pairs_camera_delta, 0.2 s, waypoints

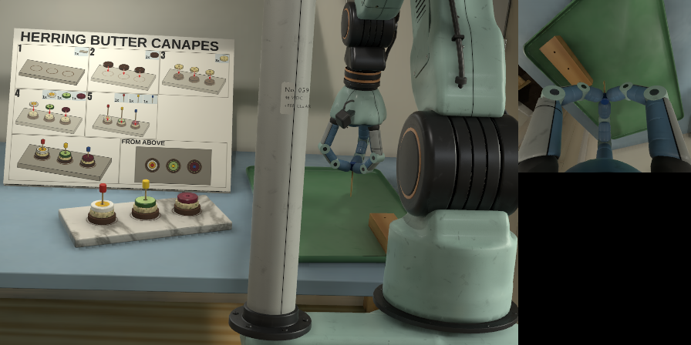R 160 -3 1474, -6 94 34, -60 -31 74, 7, tips 0 -11 131, 10 6 132, -10 6 131. Base. Camera 604, 7 -94 -34

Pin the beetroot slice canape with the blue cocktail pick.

position x=-50 y=-4 z=+0 rotation rx=-0.1 ry=-0.1 rz=+0.2 grip=-7 thumb thumb_x=+0 thumb_y=+4 thumb_z=-2 index index_x=-6 index_y=-4 index_z=-4 middle middle_x=+5 middle_y=-3 middle_z=-4 | base forward=+0 left=+0 turn_left=+0.0
